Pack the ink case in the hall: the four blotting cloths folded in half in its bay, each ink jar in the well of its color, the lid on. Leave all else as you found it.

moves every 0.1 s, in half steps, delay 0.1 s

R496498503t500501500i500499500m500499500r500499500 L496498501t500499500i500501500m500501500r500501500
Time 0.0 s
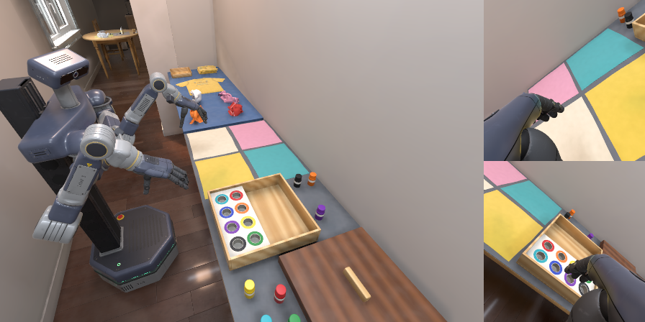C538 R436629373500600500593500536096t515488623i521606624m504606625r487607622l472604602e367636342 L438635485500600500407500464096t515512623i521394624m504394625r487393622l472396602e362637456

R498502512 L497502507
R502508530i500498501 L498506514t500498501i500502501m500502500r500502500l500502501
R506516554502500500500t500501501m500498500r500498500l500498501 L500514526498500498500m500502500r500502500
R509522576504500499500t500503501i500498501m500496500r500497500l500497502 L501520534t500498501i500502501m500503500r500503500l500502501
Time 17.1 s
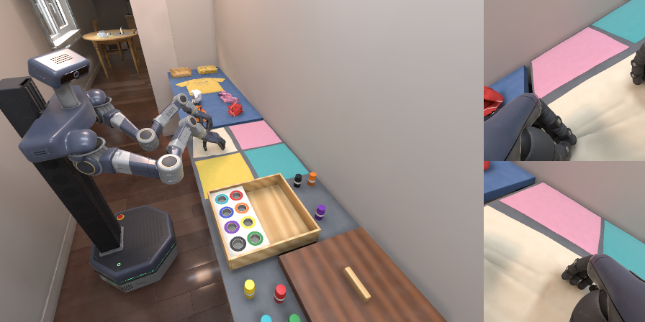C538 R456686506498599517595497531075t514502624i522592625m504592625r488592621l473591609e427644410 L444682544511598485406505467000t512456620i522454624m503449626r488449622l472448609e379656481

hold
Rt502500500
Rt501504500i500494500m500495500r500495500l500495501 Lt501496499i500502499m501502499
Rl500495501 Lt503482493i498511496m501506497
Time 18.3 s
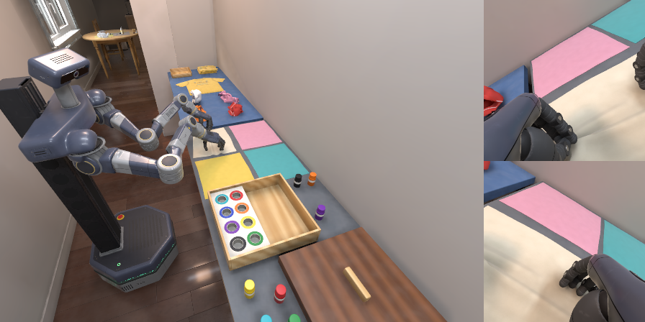C538 R456686506498599517595497531060t515506624i521577625m504586625r488579621l473589609e427643410 L444682544510598485406505467000t512456620i524452625m503449626r488449622l472448609e379656481

Rt500506500i500495500m500495500r500495500 Li499499500
Rt500506500i500496500m500495500r500495500 Lt502488496i498508498m500504498
Rt500506500i500496500m501500500r500495500 Lt501505502i499499500m500499500
Rt500506500i500496500m500501500r500495500 Lt500505502m500499500
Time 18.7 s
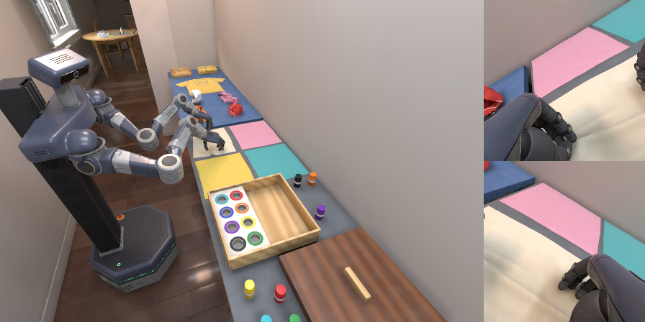C538 R456686507498599517595497531053t515510624i521571625m504584625r488572621l472590609e427643410 L444682544510598485406505467000t513458621i523452625m503450625r488449622l472448609e379656481

Rt500506500i500496500r500495500 Lt500505502
Ri500496500r500495500 Lt500501502
R498504500t500506500i500496500r500495500 Lt501500501i499500500
Ri500496500r500495500 Lt501499501m500501500
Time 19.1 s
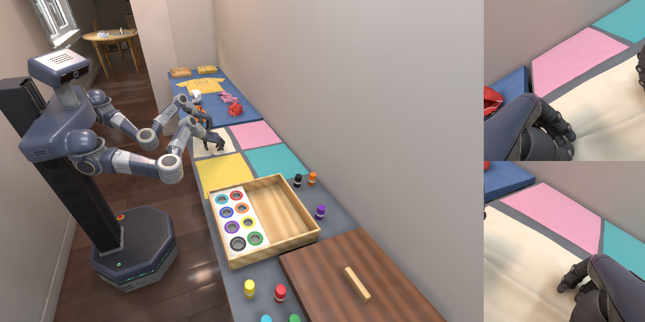C538 R456686506498599517595497531049t515511624i521566625m504585625r488566621l472590609e427643410 L444682544511598485406505467000t513463623i522449625m504449625r488449622l472448609e379656481

Ri500496500r500495500 Lt501497500i499501500
Rt500501500i500496500r500495500
Ri500496500r500495500 Lt501496500
Ri500496500r500495500 Lt501497501
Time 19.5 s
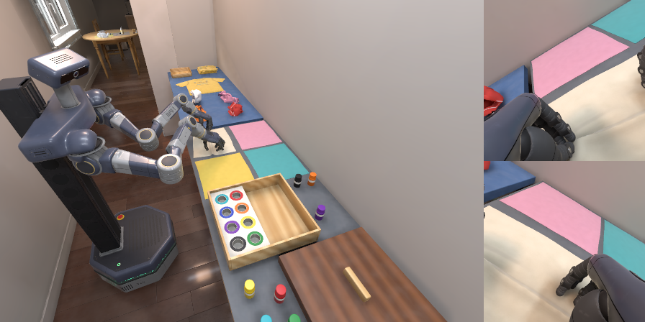C538 R456686506498599517595497531047t515511624i521561625m504585625r488560622l472590609e427643410 L444682544510598485406505467000t514461624i521449626m504450625r488449622l472448609e379656481

Ri500495500r500495500 Lt501497501
Ri500495500r500495500 Lt502492497i499505498m501502499
Ri500495500r500495500 Lt503481492i499511495m501505497
Ri500495500r500496500 Lt503478490i499513495m501506497
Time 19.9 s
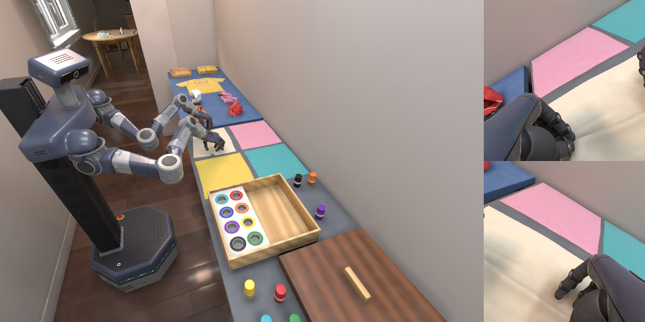C538 R456686507498599517595496531044t515511624i521555625m504585625r488556622l472590609e427643411 L444682544510598485406505467000t514457624i521449625m504450625r488449622l472448609e379656481

Ri500495500r500500499 Lt503484493i499510496m500504498
Ri500495499r500500499 Lt502494498i498505498m500502499
Ri500494499 Lt500501500i498502500m500501500
Rt501516498i499493497m500496499r500507500
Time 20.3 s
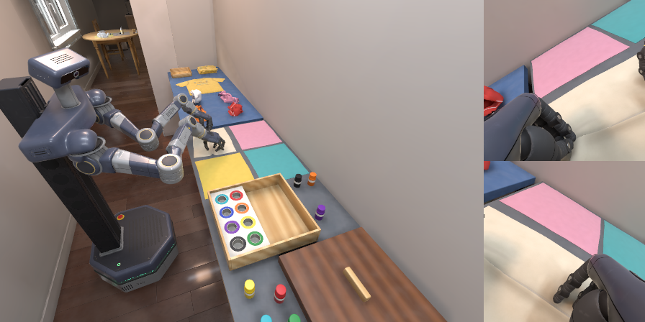C538 R456686507498599517595497531040t515513624i521549625m504585625r488555621l472590609e427643411 L444682544510598485406505467000t514457623i522449626m504450625r488449622l472448609e379656481

Rt502530494i498488494m500491499l500499500
Rt504541487i498484491m500487498
Rt503531489i499486493m500487499r500496499l500498501
Rt503528489i499485492m500489498r500496499l500497501
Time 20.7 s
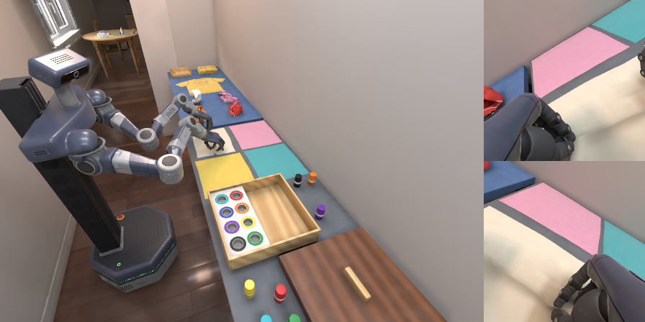C538 R456686507498599517595496531015t515530622i519543622m504577624r488560621l472589609e427643410 L444682544510598485406505467000t514459624i521449626m504451625r488449622l472448609e379656481

Rt504526489m500492499
Rt504526489m500492499r500498499l501499500 Lt501497499
Rt504526488r500498500
Rt505526488m500494499r500499500
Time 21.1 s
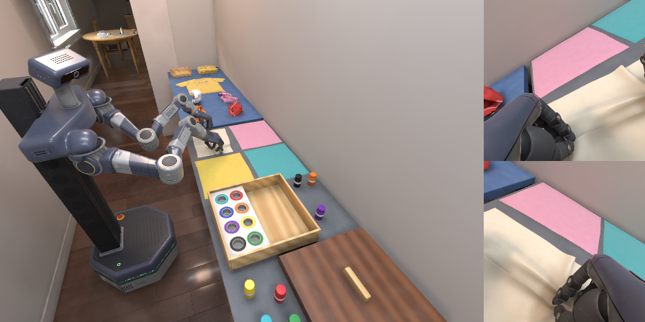C538 R456686506498599517595496531005t513537621i522546624m504568623r488556620l472586610e427643410 L444682544510598485406505467000t514459624i521449626m504451625r488449622l472448609e379656481

Rr500499500
Rr500499500 Li500502499
Rt507523489m500497499
Rl500499500 Lt501493497i500506498m500504499r500504500l500504500
Rm500497500r500499500 Lt503479491i499514495m500507497
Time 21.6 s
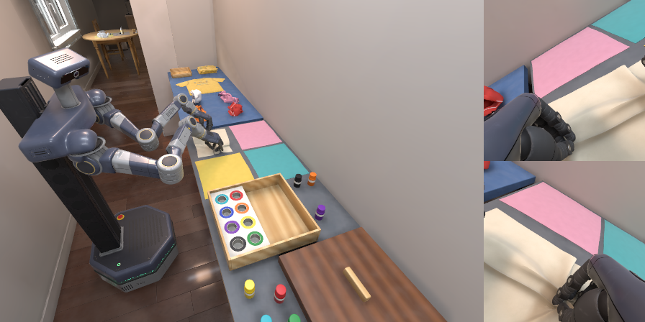C538 R456686506498599517595497531000t511541620i522546624m504565622r488555620l473587610e427643410 L444682544510598485406505467000t514458624i522449625m504451625r487449622l472448609e379656481

Lt505467483i497521491m501511495
R498498500t508519491m500497500r500499500 Lt504471485i496515492m501507495r500497500l501497500
Lt501493497i497502499m501501498
R498498500t509515493r500499500 Lt501500499i500499500m500500499r500497500
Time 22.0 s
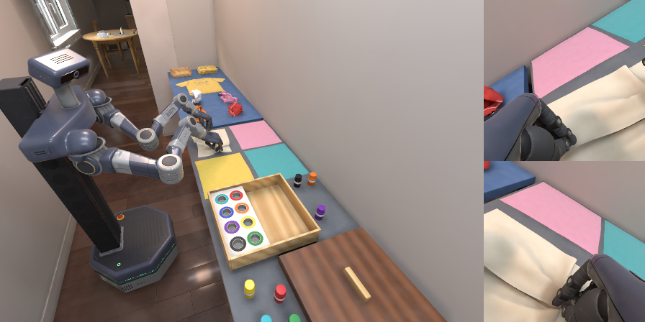C538 R456686506498599517595497531000t509547617i521543623m504564623r488554620l472586610e427643411 L444682544510598485406505467000t513452622i521453624m504450625r487450622l473449609e379656481

R498496500t508508497i498489494m500499500 Lt501503500i501498501m499500500
R498494500t507500501i498493497m500501501r500501501l500501500 Lt500504500i501497501m499500500
R498494500t507498502i499494497 Li501497501m500499500
R498492500m500501500
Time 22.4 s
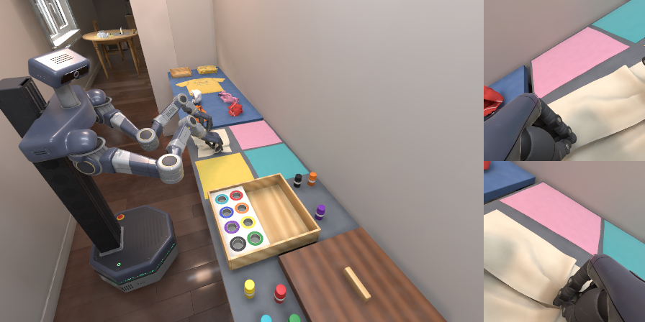C538 R456686506498599517595497531000t508547618i519545624m504565624r488554621l472586610e427643411 L444682544510598485406505467000t512454621i522452625m503450625r487449622l473447609e379656481

R498488500 L498498500
R498484500l500501500 L498494500t500503501
R498480500r500499500 L498492500i501497501
R498476500 L498488500m499499501
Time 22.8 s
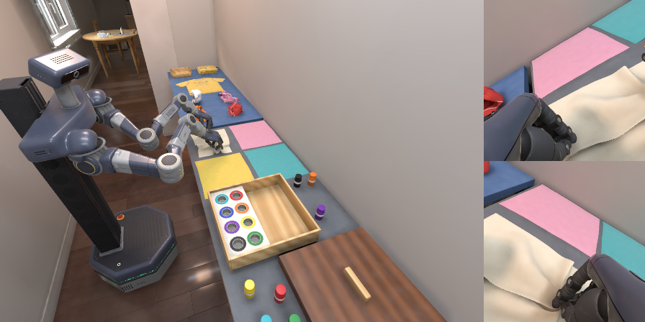C538 R456683506498599517595497531000t509546618i521542623m504566624r488554621l472588610e427642411 L444681544511598485406505467000t513455621i523452625m503450625r487449622l473447609e379656481

R498476500i498496498l501501500e502482498 L498484500
R498476500 L498482500t499503500
R498478498 L496484501t499502500
R498486500l500501500 L498488500t499500500i500501500m501501500
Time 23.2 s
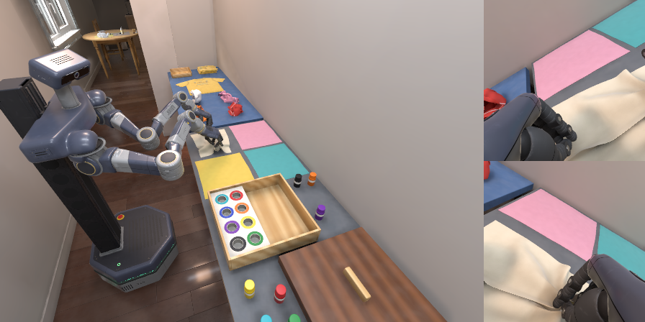C538 R456678506498599517595497531000t508546618i520543623m504566624r488553621l473588610e427638411 L444678544510598485406505467000t512457621i524449626m502449626r487449622l473447609e380654482

Lt501486494i499509496m501505497
Lt503473486i497516492m501508495
Lm501508495
Lt502486493i500507497m501506497
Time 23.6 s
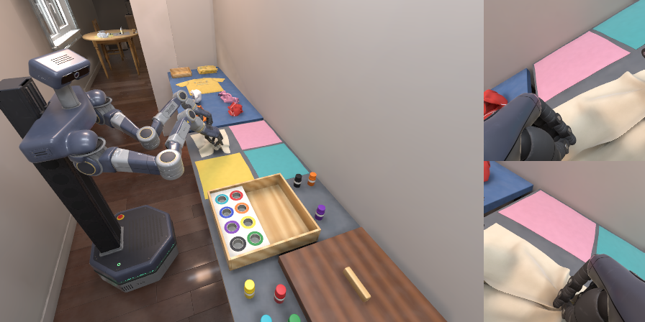C538 R456677506498599517595497531000t508546618i520543623m504566624r488553621l472589609e427638411 L444677544510598485406505467000t509452619i518455623m501447626r487449622l473447609e380654482

L500502498498500498500t504490495i505504499m502505498r500498500l499498500
L501506494494500499500t502507500i505491503m502494500r500493500l499490501e503492504
L503508493494500499500t499527503i503474504m500481501r499481502l499480501e503492504
L503510493t499533504i502473504m501479501r499482500l501480500
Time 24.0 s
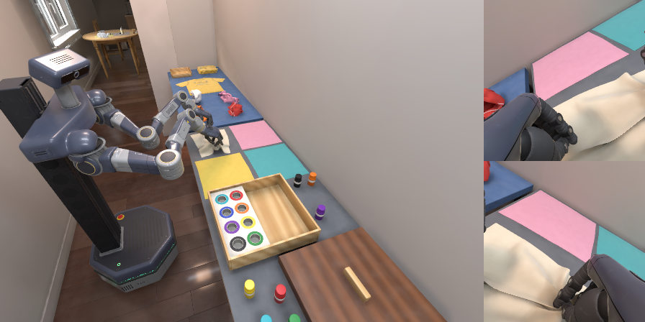C538 R456677506498599517595497531000t508546618i520543623m504566624r488553621l472589609e427638411 L444678543511598482406505467000t511454619i524451625m502445626r487445622l472441610e380654482

L501514494t501525503i501480501m501484500r501488499
L499512496i499489499m502492499r501491499l501493499
L497512496t502503501i498495499m501497499
L498514498i497497499
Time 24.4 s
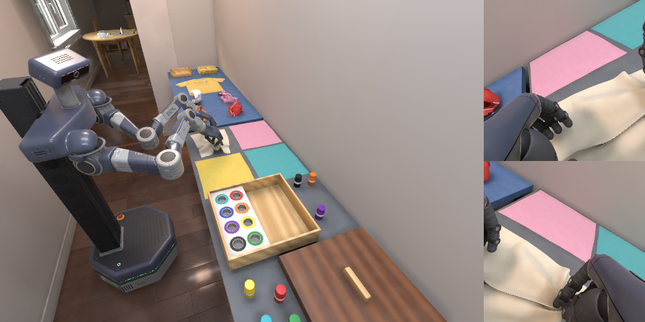C538 R456677506498599517595497531000t508546618i520543623m504566624r488553621l472589609e427638411 L445681542511598482406505467044t512484623i524424627m503424626r488426622l473423610e379655481

L498512500t502499501
L498510500i499500499
L498510500
L498510500t501499500i499501500
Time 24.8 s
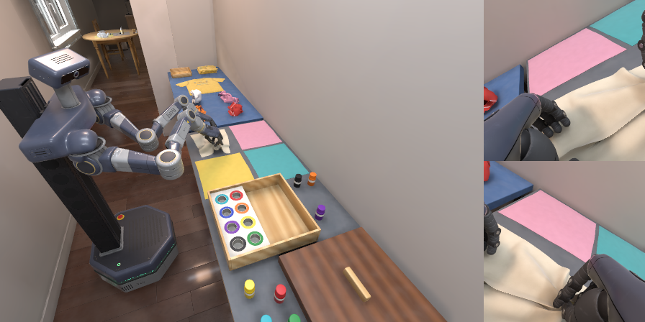C538 R456677506498599517595497531000t508546618i520543623m504566624r488553621l472589609e427638411 L445684542511598482406505467044t513483624i522424626m503424626r488425622l473423609e378656481

L498510500
L498508500t501499501i499501500
L498506500t501499500m501501499
L498504500
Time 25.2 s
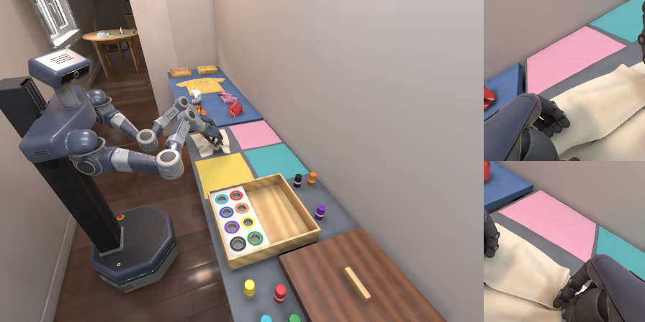C538 R456677506498599517595497531000t508546618i520543623m504566624r488553621l472589609e427638411 L445686542511598482406505467043t514482624i521425626m504424626r488425622l473423609e378658481

L498506500
hold
hold
Lt501499501
hold
R500498500 Lr500500499
Lt501499500
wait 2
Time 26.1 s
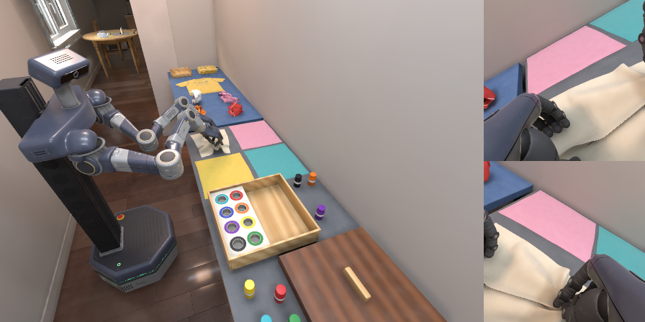C538 R456677506498599517595497531000t508546618i520543623m504566624r488553621l472589609e427638411 L445686542511598482406504467042t515482624i521425626m504425625r488424621l473423609e378658481

Lt501496500i500504500m500503500r500502501l500502500
Lt500495500i500506500m500504500r500504501l500504500
Li500506500m500504501r500504500
Lt500494500i500506500m500504501r500505500l500504500
Li500506500m500505500r500505500l500504500
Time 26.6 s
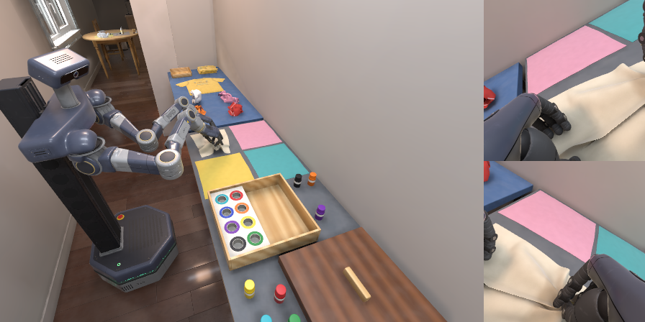C538 R456677506498599517595497531000t508546618i520543623m504566624r488553621l472589609e427638411 L445686542511598482406504467035t515481625i521432626m504429626r488429622l472427609e378658481

Lt500497500i500506500m500506500r500505500l500504500
Lt500498500i500506500m500506500r500505500l500505500
Li500506500m500505500r500505500l500505500
Li500506500m499506500r500505500l500506500
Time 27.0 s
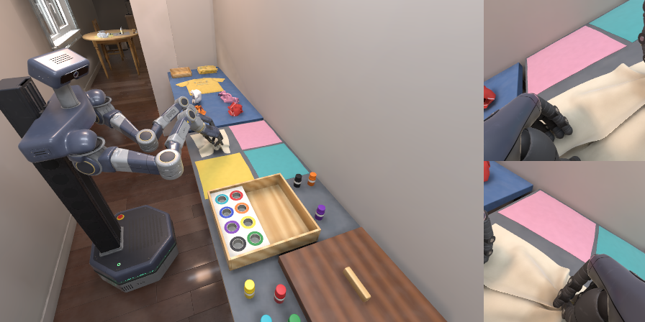C538 R456677506498599517595497531000t508546618i520543623m504566624r488553621l472589609e427638411 L445686542511598482406505467030t515481625i521439626m505435626r488434622l472432610e378658481

R498500500 Lt500498499i500506499m499506499r500505500l500506500
Li500506499m500507499r500505500l500506500
Li500506500m500507499r500505500l500506500
Lr500505500l500506500
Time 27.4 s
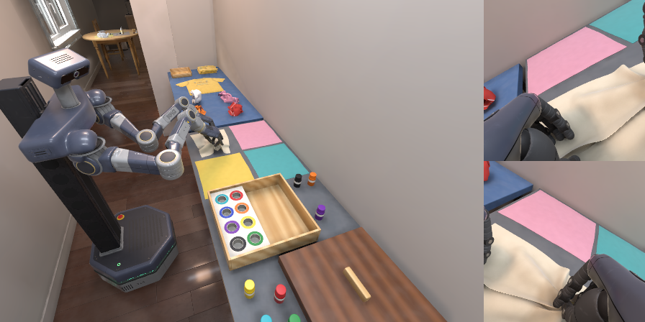C538 R456677506498599517595497531000t508546618i520543623m504566624r488553621l472589609e427638411 L445686542512598482406506467022t515480624i521447625m504438626r488441622l472440610e378658481

R498498500 Li500505499m500507499r500505500l500506500
Li500505498m500507499r500505500l500506500
L494508499i500504499m500507499r500506500l501506500
Lm500508499r500506500l501505499
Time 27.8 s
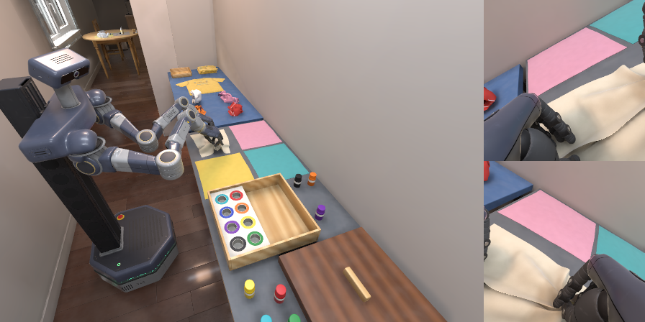C538 R456677506498599517595497531000t508546618i520543623m504566624r488553621l472589609e427638411 L445685542512598483406506467018t515480624i521452624m504440627r488447622l472447610e378658481

Lr500505500
Lm501509498
Lm501509498
Lm501509498
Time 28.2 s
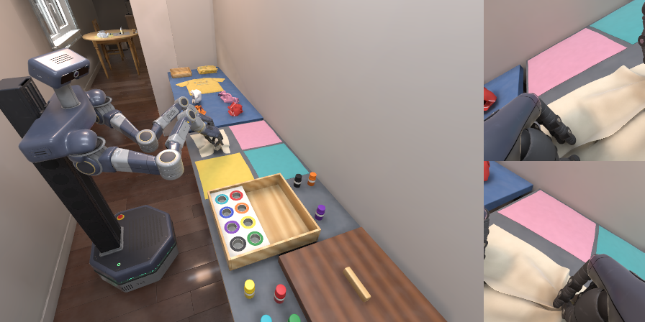C538 R456677506498599517595497531000t508546618i520543623m504566624r488553621l472589609e427638411 L445685542512598483406506467016t515480624i521453624m504443627r488453622l473451609e378658481

Lm500508499
Lm500508498
Lm500509498
Lt501482497i499506497m501507496
Lt503468492i498513494m501509495
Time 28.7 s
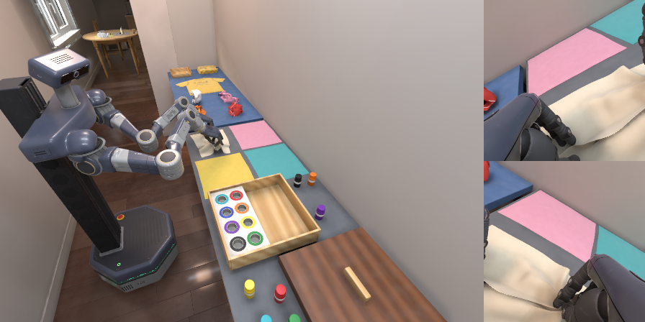C538 R456677506498599517595497531000t508546618i520543623m504566624r488553621l472589609e427638411 L446685542512598483406506467014t515480624i521453624m504447627r488453622l473451609e378658481

Lt504460484i498518490m501512492
L494508499498500502500t504466485m501509495r501505497
L496508501t504465484m501509496
hold
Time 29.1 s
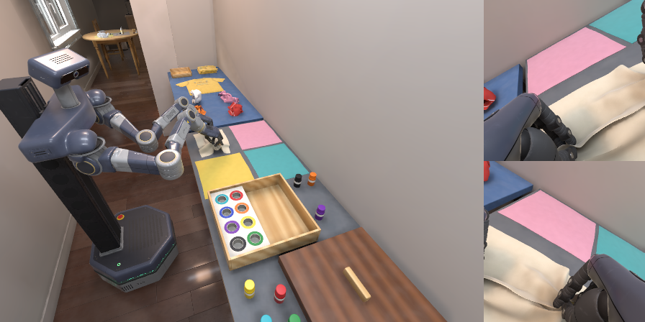C538 R456677506498599517595497531000t508546618i520543623m504566624r488553621l472589609e427638411 L445686542512598482406505467000t515468623i521455624m506453623r488454621l473451609e378658481

hold
Lt504465484m498510495
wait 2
L498504500
hold
L498500500
L496498501
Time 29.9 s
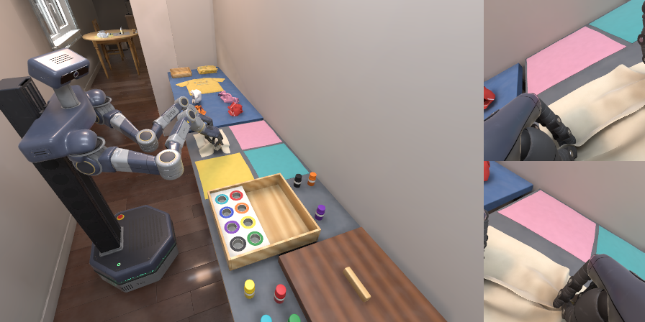C538 R456677506498599517595497531000t508546618i520543623m504566624r488553621l472589609e427638411 L445686542511598482406505467000t515468623i520454624m507453624r489457619l473451609e378658481

L498492500
L498486500m498510495
L498478500t503471488i498515492m498508496r500499501
L496474501t502479493i499511495m498506497r499498501e506480501
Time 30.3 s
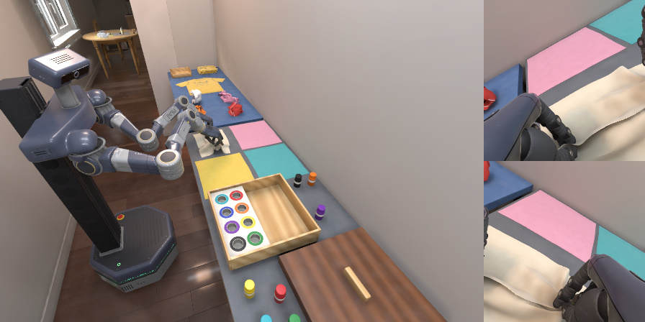C538 R456677506498599517595497531000t508546618i520543623m504566624r488553621l472589609e427638411 L445684542511598482406505467000t515468623i520454624m507453625r489457619l473451609e378657481

L498470500t501484495i499509496m499505498r499498501
R498496500 L498466498t501484495i499509496
R498480500 L496460501
R498460500 L496454503
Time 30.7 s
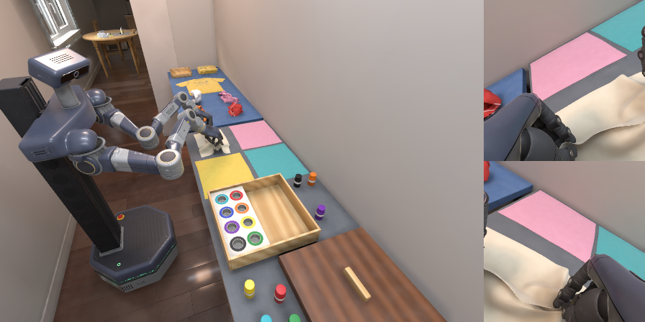C538 R456677506498599517595497531000t508546618i520543623m504566624r488553621l472589609e427638411 L445678542511598482406505467000t516467624i521453624m504455625r488455620l473451609e379653481

R498450498 L497448505502500502500
R498444498 L495444505
R500440500 L494440503502500500500e512462510
R500438500 L496438503502500500500e509462507
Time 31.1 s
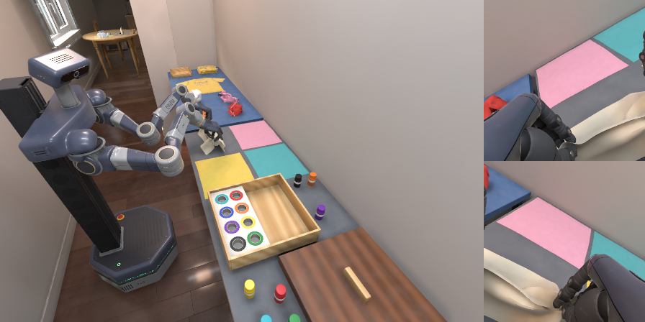C538 R456665506498599517595497531000t508546618i520543623m504566624r488553621l472589609e427632412 L444665543510598483406504467000t516467624i521453625m504455625r488455620l473451609e382645483

R498436498 L497436505502500502500e510460511
R498436498 L495436505
R498438500e495466511 L494438503
R498442500e495466509 L496444503502500500500
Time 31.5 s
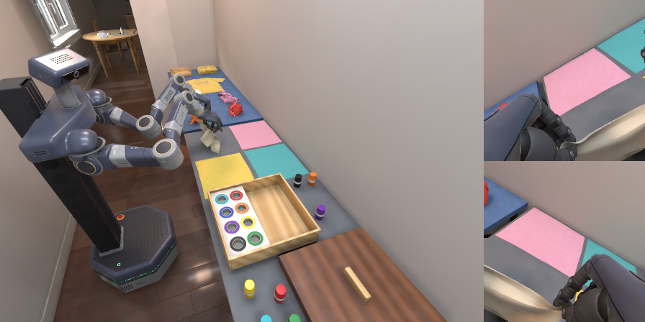C538 R457653506498598517595497531000t508546618i520543623m504566624r488553621l472589609e427627413 L444653543510598484406504467000t516467624i521453625m504455625r488455620l473451609e383639485

R498452500e497476505 L498452502
R498462498 L498462500
R500480498 L496480501
hold
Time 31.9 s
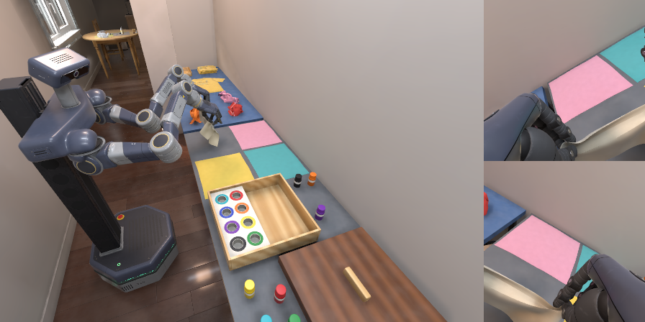C538 R457642506498598517595497531000t508546618i520543623m504566624r488553621l472589609e426620415 L444642544510598485406504467000t516467624i521453625m504455625r488455620l473451609e384632487

hold
hold
hold
L498498500
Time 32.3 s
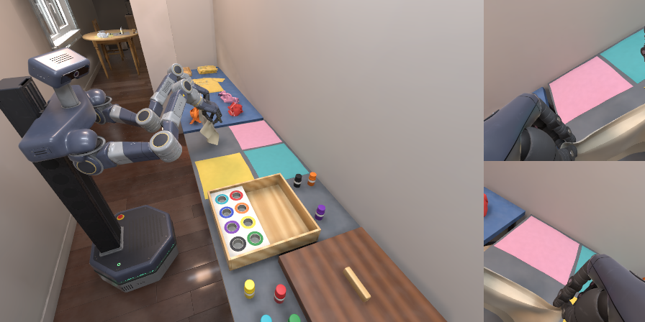C538 R457642506498599517595497531000t508546618i520543623m504566624r488553621l472589609e426620415 L444642544510598485406504467000t516467624i521453625m504455625r488455620l473451609e384632487

hold
hold
R496496501 L498496500
R496486501e500488500 L498486500e501488504
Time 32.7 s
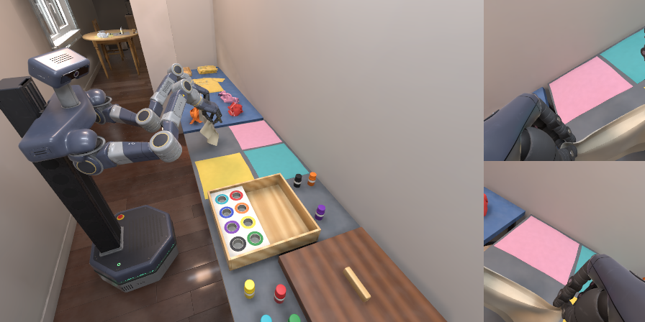C538 R457642506498599517595497531000t508546618i520543623m504566624r488553621l472589609e426620415 L444642544510598485406504467000t516467624i521453625m504455625r488455620l473451609e384632487

R498470500e500474500 L496472501e501474504
R498458498e500462500 L496460501e501462504
R498448498e500456502 L496450501e503454506
R498446500e500454502 L498446500e503450506
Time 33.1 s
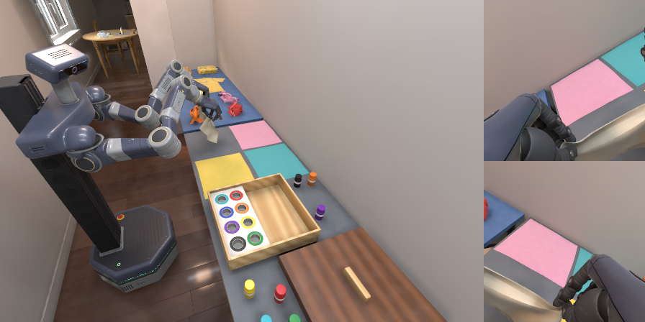C538 R457637506498598517595497531000t508546618i520543623m504566624r488553621l472589609e426615415 L444637544510598485406504467000t516467624i521453625m504455625r488455620l473451609e384627487

R498450500e500456502 L498450500e501452504
R498454500e500458500 L498454500e501456504
R498458498e500460500 L498458500e501458504
R498462498e500464500 L498460500e501462504
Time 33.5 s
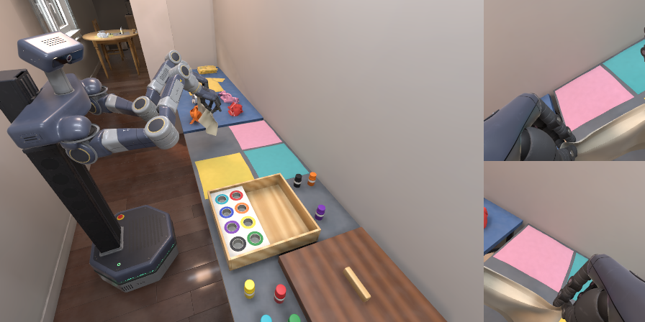C538 R457626506498598517595497531000t508546618i520543623m504566624r488553621l472589609e426605415 L444626544510598485406504467000t516467624i521453625m504455625r488455620l473451609e384617487

R498464500e500466500 L496464501e501464504
R498462500e500466502 L496464501e503466504
R496460501e500464500 L498462500e503464504
R496464501e502466500 L498464502e501464504
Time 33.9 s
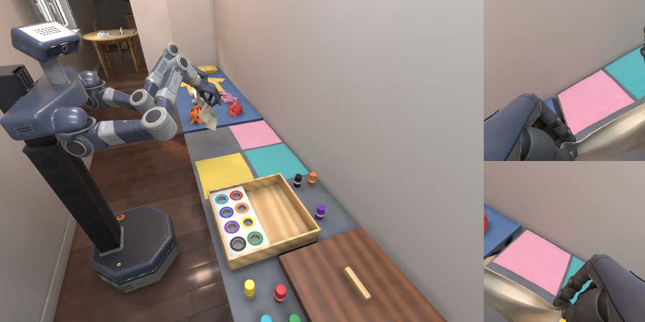C538 R457617506498599517595497531000t508546618i520543623m504566624r488553621l472589609e426596415 L444618544510598485406504467000t516467624i521453625m504455625r488455620l473451609e384608487

R498474498e502472498 L496474501e500470500
Re502486498 L496488501
Rt508502500i500493497m500499500r500499500
R498500500t508500501i500494497
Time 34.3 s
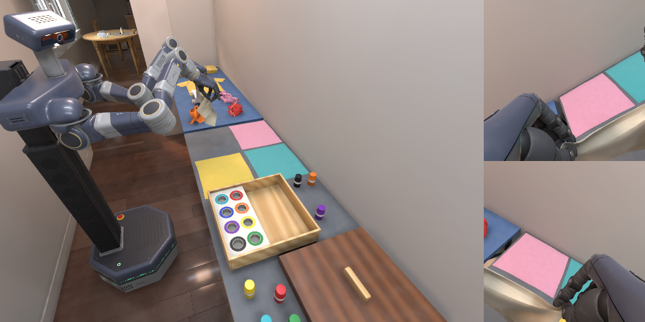C538 R457612506498599517595497531000t508546618i520543623m504566624r488553621l472589609e426590415 L444612544510598485406504467000t516467624i521453625m504455625r488455620l473451609e384602487

hold
Ri499495498
hold
B501499500
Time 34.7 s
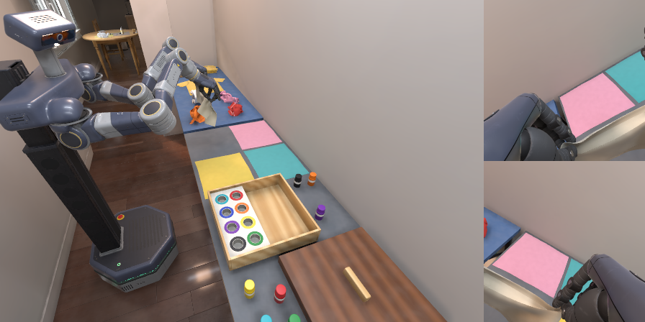C538 R457612506498599517595497531000t508546619i521542623m504565624r488552621l472589609e426590415 L444612544510598485406504467000t516467624i521453625m504455625r488455620l473451609e384602487

B503494500
B506486500
B509478500
Rt508504499i498494497m500499500r500499500 B513471500
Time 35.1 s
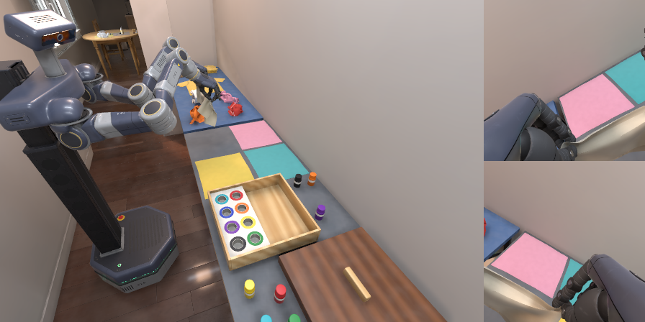C538 R458612505498599517595497531000t508546619i521542623m504565624r488552621l472589609e428590413 L445612543510598485406505467000t516467624i521453625m504455625r488455620l473451609e387602485

Rt509507498i498492496m500498500 B516464500
B518457499
Rt509500501i501494497m500501500 B521452499
Rt508500501 B523447500
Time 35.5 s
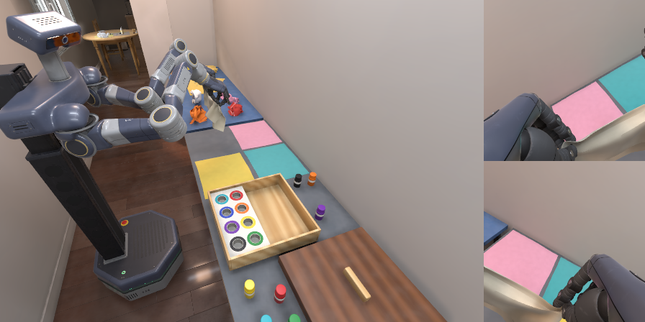C538 R471612492498599517595497531000t508546619i520543623m504563624r488551621l472589609e440590401 L458612530510598485406504467000t516467624i521453625m504455625r488455620l473451609e398602473

Ri499496498 B525443500
B526440500
B527438500
B527436500
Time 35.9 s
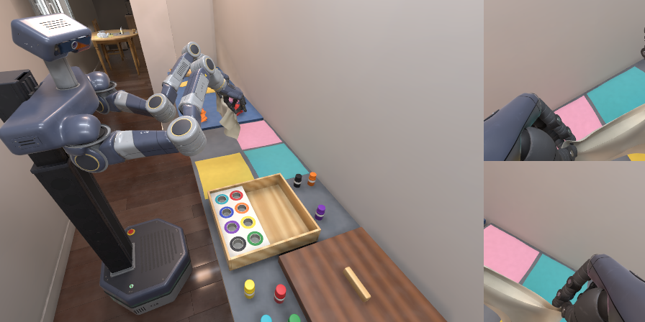C538 R490612473498599517595497531000t508547619i521542623m504565624r488551621l472589609e459590382 L477612511510598485406504467000t516467624i521453625m504455625r488455620l473451609e417602454

B528436499
B528437499
B527438500
B526440500
